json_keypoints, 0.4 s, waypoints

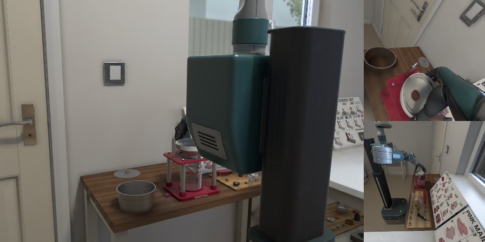R 441 -105 182, -1 2 -100, 86 50 0, 96, tips 15 -18 120, 21 109 123, 4 107 125, -13 102 122, -28 101 104. Base. Camera -461 449 445, 86 -49 -18, -49 -87 2
{"arm": {"points": [441.8, -107.2, 301.5, 390.9, -134.2, 181.3, 491.1, -75.8, 181.7], "thumb": [14.9, -17.7, 120.5], "index": [21.1, 108.8, 123.0], "middle": [4.2, 107.0, 125.1], "ring": [-12.6, 101.6, 121.9], "little": [-28.1, 101.0, 103.8]}, "base": [0.0, 0.0, 0.000]}

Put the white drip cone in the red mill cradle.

{"arm": {"points": [445.1, -112.5, 291.7, 392.8, -135.8, 171.4, 493.0, -77.4, 172.4], "thumb": [13.9, -5.0, 123.3], "index": [19.7, 96.5, 127.2], "middle": [4.1, 100.1, 125.7], "ring": [-11.5, 99.5, 121.8], "little": [-28.1, 100.9, 103.9]}, "base": [0.4, -0.7, 0.000]}
